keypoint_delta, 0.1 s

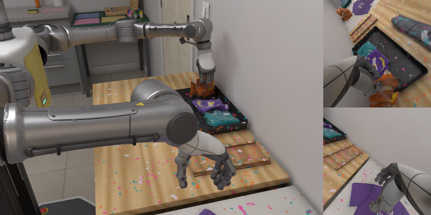R 66 446 461, -8 100 -1, 97 8 22, 59, tips 12 13 134, 25 88 135, 7 88 135, -11 89 131. L 163 526 1170, 1 91 42, -20 -41 89, 0, tips 17 -43 133, 25 -59 135, 6 -61 135, -11 -55 132. Base. Camera 1427, -2 49 87, 100 4 0

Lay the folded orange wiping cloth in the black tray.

R500500500496500499505501501t500500500i500499500m500500500r500499500 L503505485500498507501502500t500492497i499505498m501502499r500500500
